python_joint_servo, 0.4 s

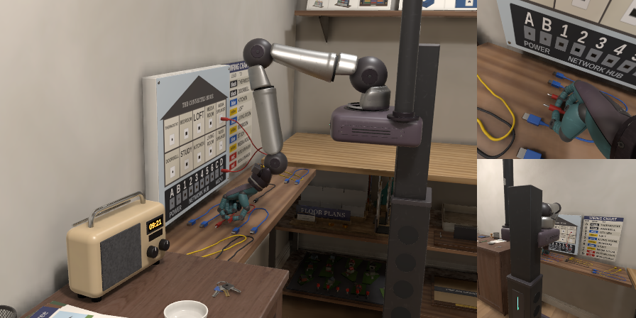R joints -11 80 13 111 2 -53 17, 437 211 18, 2 39 -92, 100 -4 0, 0, tips 18 35 106, 19 56 108, 7 45 63, -10 43 56, -22 41 51. Torso joints 865. Base. Camera -117 1757 624, 32 -92 -24, -94 -33 1
arm.servo_j([-0.184, 1.404, 0.222, 1.934, 0.030, -0.920, 0.289])
arm.gripper.move(0.000)
arm.move_thumb(0.018, 0.035, 0.106)
arm.move_index(0.019, 0.056, 0.108)
arm.move_middle(0.007, 0.045, 0.063)
arm.move_ring(-0.010, 0.043, 0.056)
arm.move_little(-0.022, 0.041, 0.051)
torso.move(0.865)
base.move(0.000, 0.000, 0.000)

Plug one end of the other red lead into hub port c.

arm.servo_j([-0.188, 1.275, 0.251, 1.994, 0.308, -0.932, 0.300])
arm.gripper.move(0.001)
arm.move_thumb(0.020, 0.055, 0.094)
arm.move_index(0.023, 0.037, 0.095)
arm.move_little(-0.021, 0.041, 0.052)
